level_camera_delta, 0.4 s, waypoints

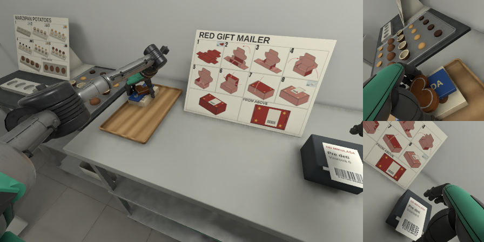R 344 282 189, 6 99 14, 37 -15 92, 96, tips 15 -12 123, 21 106 124, 4 106 125, -13 107 122, -28 103 103. L -187 415 626, -1 99 10, 92 4 -39, 79, tips 16 2 125, 21 -92 125, 4 -93 125, -12 -93 121, -28 -91 109. Base. Head 22 38. Camera 1324, -3 69 73, 100 4 0

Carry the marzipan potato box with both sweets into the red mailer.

R500500500t500500500i500499500m500499500r500500500l500501499 L501478500500500500485t500475500i500515500m500508500r500504500l500502501 B500500500 E500500
